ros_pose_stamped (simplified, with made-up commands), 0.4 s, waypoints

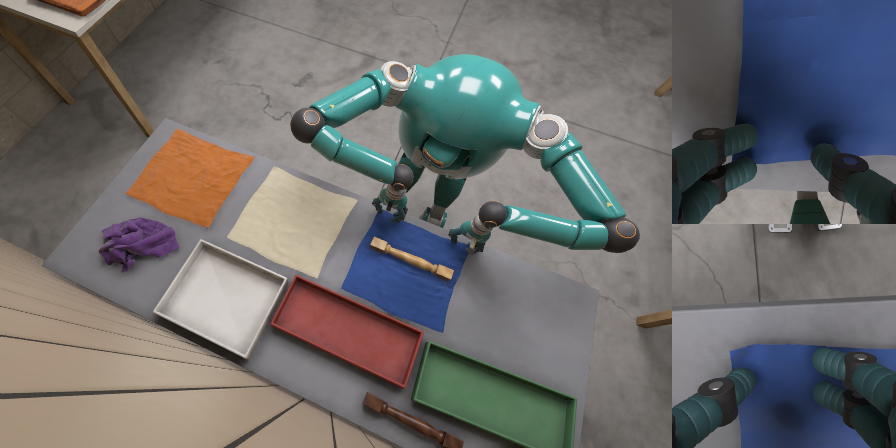R 346 -101 29, 0 0 -100, 0 100 0, 35, tips 0 -27 146, 12 25 147, -12 26 147. L 347 170 25, -2 -1 -100, -1 -100 1, 33, tips 0 26 146, 12 -25 147, -12 -25 147. Base. Camera 922 -72 1116, -39 -15 -91, -40 92 2
right_pose: {position: {x: 0.3458, y: -0.1006, z: 0.0288}, orientation: {x: 0.002, y: 1.000, z: -0.001, w: 0.000}}
right_gripper: {position: 0.0351}
right_thumb: {thumb_x: 0.0000, thumb_y: -0.0266, thumb_z: 0.1457}
right_index: {index_x: 0.0115, index_y: 0.0254, index_z: 0.1466}
right_middle: {middle_x: -0.0115, middle_y: 0.0258, middle_z: 0.1467}
left_pose: {position: {x: 0.3470, y: 0.1697, z: 0.0254}, orientation: {x: 1.000, y: -0.007, z: -0.008, w: 0.003}}
left_gripper: {position: 0.0331}
left_thumb: {thumb_x: 0.0000, thumb_y: 0.0256, thumb_z: 0.1458}
left_index: {index_x: 0.0115, index_y: -0.0245, index_z: 0.1467}
left_middle: {middle_x: -0.0115, middle_y: -0.0246, middle_z: 0.1467}
base: {forward: 0.0000, left: 0.0000, turn_left: 0.000}

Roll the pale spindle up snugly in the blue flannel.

right_pose: {position: {x: 0.3456, y: -0.1006, z: 0.0216}, orientation: {x: 0.002, y: 1.000, z: -0.001, w: 0.001}}
right_gripper: {position: 0.0348}
right_thumb: {thumb_x: 0.0000, thumb_y: -0.0272, thumb_z: 0.1458}
right_index: {index_x: 0.0115, index_y: 0.0257, index_z: 0.1466}
left_pose: {position: {x: 0.3473, y: 0.1690, z: 0.0178}, orientation: {x: 1.000, y: -0.007, z: -0.008, w: 0.003}}
left_gripper: {position: 0.0332}
left_thumb: {thumb_x: 0.0000, thumb_y: 0.0253, thumb_z: 0.1458}
left_index: {index_x: 0.0115, index_y: -0.0247, index_z: 0.1467}
left_middle: {middle_x: -0.0115, middle_y: -0.0243, middle_z: 0.1466}
base: {forward: 0.0000, left: 0.0001, turn_left: 0.000}
